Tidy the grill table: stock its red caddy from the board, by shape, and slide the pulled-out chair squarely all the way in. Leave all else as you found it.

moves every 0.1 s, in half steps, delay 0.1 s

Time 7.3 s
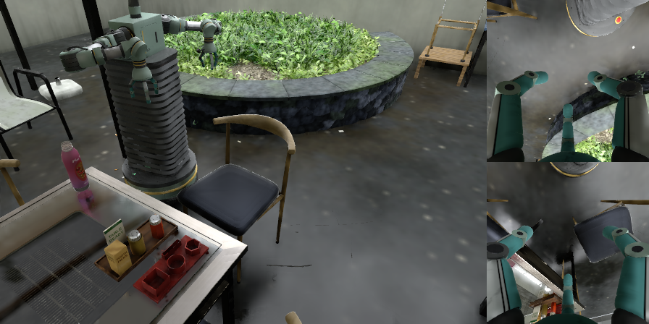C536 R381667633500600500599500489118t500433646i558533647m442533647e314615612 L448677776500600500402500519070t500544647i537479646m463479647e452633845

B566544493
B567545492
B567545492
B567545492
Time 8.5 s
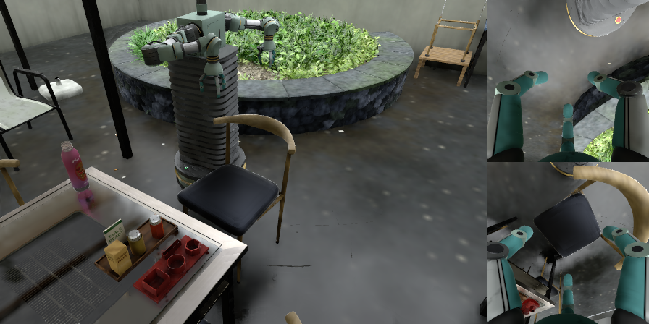C536 R466667649500600500599500483118t500433646i558533647m442533647e397615631 L542677788500600500403500526070t500544647i537479646m463479647e550633856

B553535494
B550533494
B546531495
B542529495
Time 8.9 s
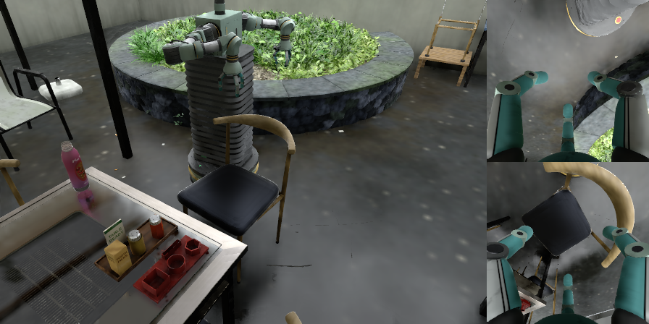C536 R488667652500600500598500482118t500433646i558533647m442533647e419615636 L566677789500600500404500527070t500544647i537479646m463479647e575633858

B539526496
B535524496
B530521497
B526518497
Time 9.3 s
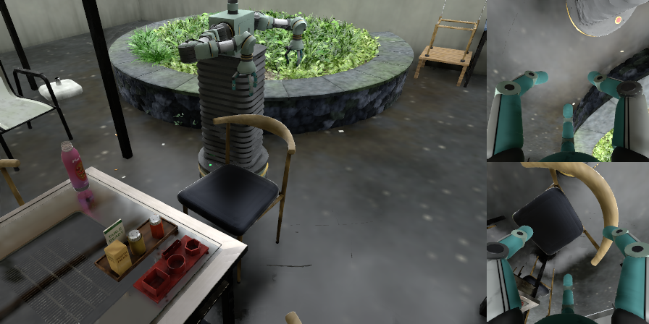C536 R502667654500600500598500481118t500433646i558533647m442533647e432615638 L582677791500600500404500528070t500544647i537479646m463479647e590633859

B522514497
B517511498
B512508499
B507505499
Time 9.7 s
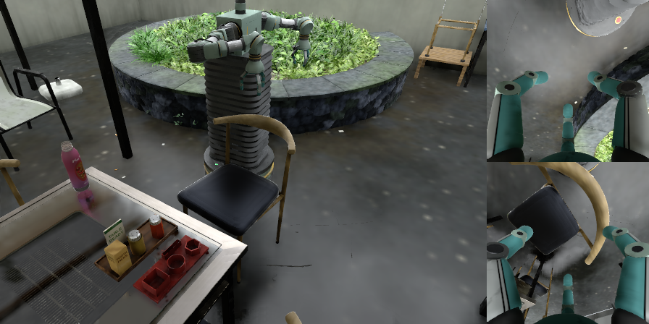C536 R511667655500600500598500480118t500433646i558533647m442533647e442615640 L592677791499600500404500529070t500544647i537479646m463479647e601633859

hold
B502500499
B505500498
B510501495
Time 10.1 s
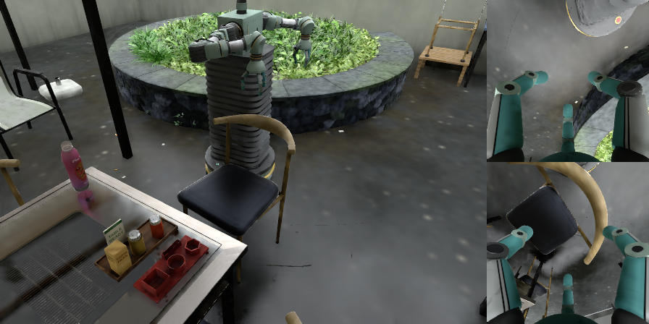C536 R512667655501600500598499480118t500433646i558533647m442533647e444615640 L593677791500600500404500529070t500544647i537479646m463479647e604633859

B514502493
B518502491
B521502490
B524502488
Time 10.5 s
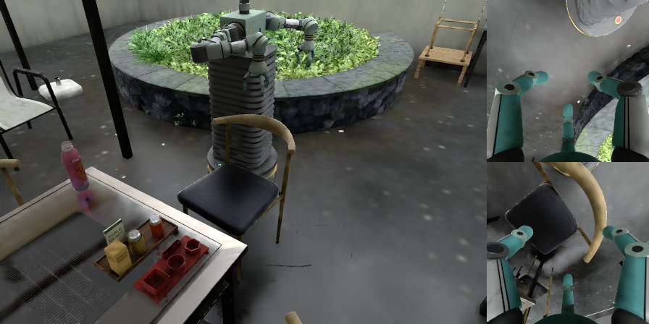C536 R516667652500600500597500477118t500433646i558533647m442533647e447615638 L601677786500600500405500531070t500544647i537479646m463479647e612633853

B528503486
B531503484
B535503482
B538503481
